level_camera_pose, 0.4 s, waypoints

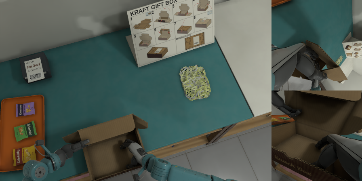R -43 1318 229, -50 86 -9, -29 -6 95, 69, tips 15 5 124, 21 88 126, 4 88 125. L -192 1173 262, 90 -5 42, 8 -96 -27, 63, tips 16 -5 125, 21 -83 125, 4 -83 125. Base. Camera 1338, 0 93 38, 100 0 0
R489829307450586491471494595069t500500500i500500500m500500500 L452793316590495542508404473063t500500500i500500500m500500500 B500500500

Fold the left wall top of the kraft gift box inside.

R489833306452587487471498596065t499500501m497493502 L452794316590496543508404474061t499496500i500498500
